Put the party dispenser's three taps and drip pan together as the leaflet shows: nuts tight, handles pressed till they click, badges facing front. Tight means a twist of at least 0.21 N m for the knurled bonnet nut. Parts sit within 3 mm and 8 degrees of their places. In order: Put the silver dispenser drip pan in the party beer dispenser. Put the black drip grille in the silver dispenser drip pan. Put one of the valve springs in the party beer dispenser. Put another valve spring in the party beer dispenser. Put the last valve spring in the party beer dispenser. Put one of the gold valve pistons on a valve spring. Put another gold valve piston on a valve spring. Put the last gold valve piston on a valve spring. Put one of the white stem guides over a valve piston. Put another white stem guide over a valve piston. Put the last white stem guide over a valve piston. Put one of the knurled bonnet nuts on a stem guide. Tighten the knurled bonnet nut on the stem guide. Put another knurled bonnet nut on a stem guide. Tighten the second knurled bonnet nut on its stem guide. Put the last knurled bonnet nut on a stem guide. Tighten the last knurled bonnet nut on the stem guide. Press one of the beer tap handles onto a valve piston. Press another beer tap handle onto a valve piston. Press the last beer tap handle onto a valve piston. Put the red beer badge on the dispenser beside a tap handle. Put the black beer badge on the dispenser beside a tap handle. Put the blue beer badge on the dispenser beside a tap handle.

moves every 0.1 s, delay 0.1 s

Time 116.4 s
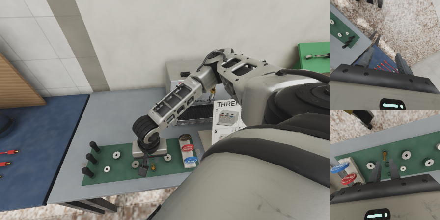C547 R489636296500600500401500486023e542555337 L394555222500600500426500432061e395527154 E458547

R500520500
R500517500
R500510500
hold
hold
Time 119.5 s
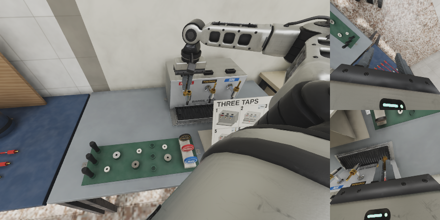C547 R524592362500600500401500486007e586535325 L394555222500600500426500432061e395527154 E458547

R515483528
R511488520
R506494510
R502498503
hold
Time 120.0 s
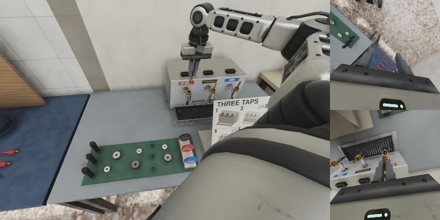C547 R530585373500600500401500486007e585534326 L394555222500600500426500432061e395527154 E458547

hold
R500508500
R500517500
R500522500
R500522500
R500519500
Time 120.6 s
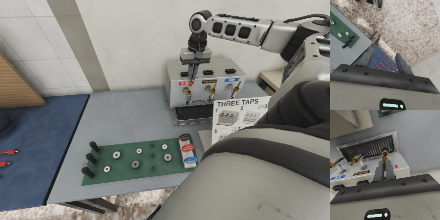C547 R530591373500600500401500486007e585535326 L394555222500600500426500432061e395527154 E458547

R500515500
R500513500e499498501 Le500501500
R500511500
R500505500
hold
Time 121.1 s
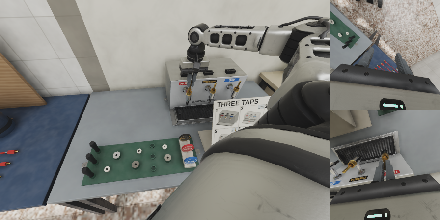C547 R530599373500600500401500486007e584535327 L394556222500600500426500432061e395527154 E458547

R500500500
hold
R500501500
R500505500
R500509500
R500511500
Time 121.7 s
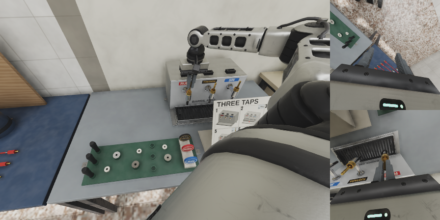C547 R530601373500600500401500486007e584535327 L394555222500600500426500432061e395527154 E458547

R500509500
R500505500
R500502500500500500513
hold
hold
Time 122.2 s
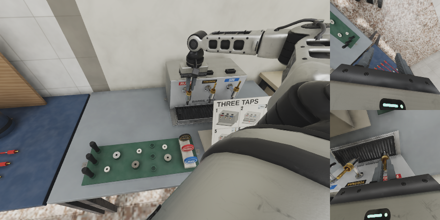C547 R530605373500600500401500486020e584536327 L394555222500600500426500432061e395527154 E458547

hold
R500498500
R500488500
R499477499
R497468491
R494468481500500500503
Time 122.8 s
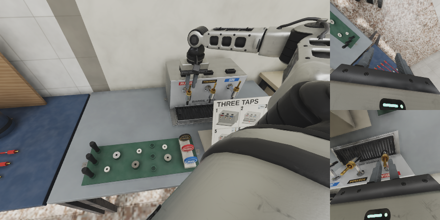C547 R530600373500600500401500486020e584535327 L394555222500600500426500432061e395527154 E458547

R487488471
R481513465500500500503
R480530464
R479535466
R479537468
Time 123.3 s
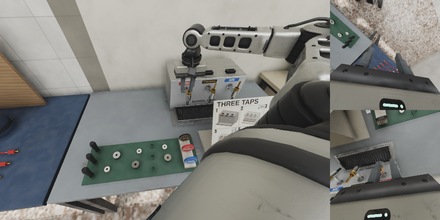C547 R522598357500600501401500486026e587535325 L394555222500600500426500432061e395527154 E458547

R479538469499500500504
R479538470e482504513
R479538470500500500503
R479536471
R480537470
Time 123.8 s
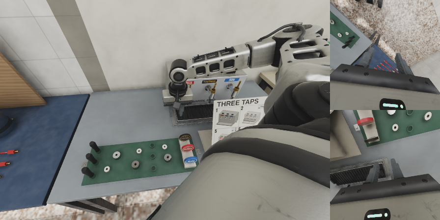C547 R511619340501600500401501486033e578538331 L394555222500600500426500432061e395527154 E458547

R480537470
R481534472500500501503
R485527478
R490519485
R494510492
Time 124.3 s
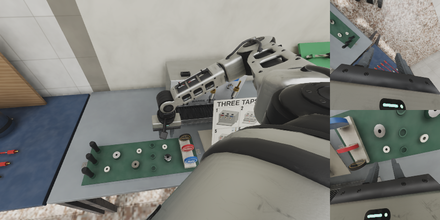C547 R501637325500600500401500486036e563547336 L394555222500600500426500432061e395527154 E458547

hold
hold
hold
hold
R501507497
R501515494
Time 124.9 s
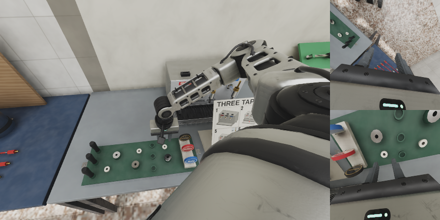C547 R500640323500600500401500486036e561549336 L394555222500600500426500432061e395527154 E458547

R501520494e491507501
R501521496
R500519499
R500516499
R500509500
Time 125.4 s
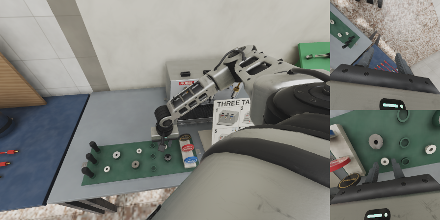C547 R500650321500600500401500486036e557553336 L394555222500600500426500432061e395527154 E458547

hold
hold
R501499500500500500464
hold
R500500500
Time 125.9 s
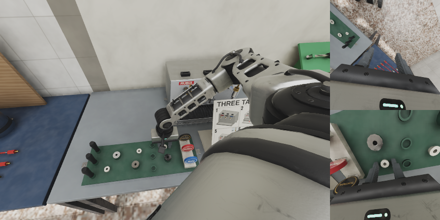C547 R500652321500600500401500486028e556554336 L394555222500600500426500432061e395527154 E458547

hold
hold
hold
R500489500
R501476502
R503465509
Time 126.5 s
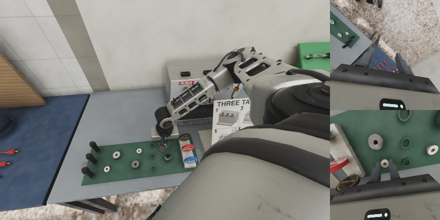C547 R500648321500600500401500486022e557553336 L394555222500600500426500432061e395527154 E458547

R506460517
R513459522
R520461525
R528467526
R534473526
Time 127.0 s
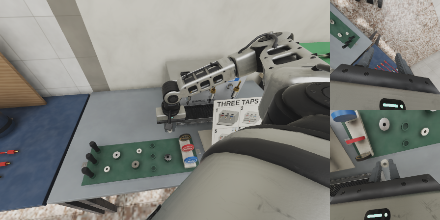C547 R507627332500600500401500486022e571543334 L394555222500600500426500432061e395527154 E458547

R539477525
R541480524
R542482524
R543483524
R543483524
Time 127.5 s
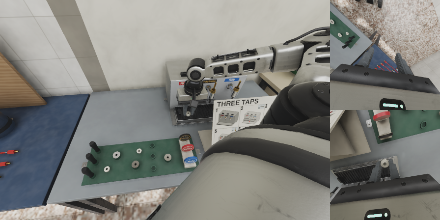C547 R529616345500600500401500486022e591537322 L394555222500600500426500432061e395527154 E458547

R542483524
R542482524e516501480
R543482524e514503482 Le500499500
R543483523
R542483524
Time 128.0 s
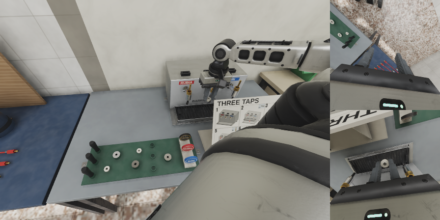C547 R552606359500600500401500486022e602537310 L394555222500600500426500432061e395527154 E458547

R543484523
R543483524
R542482524
R542482524
R541483523
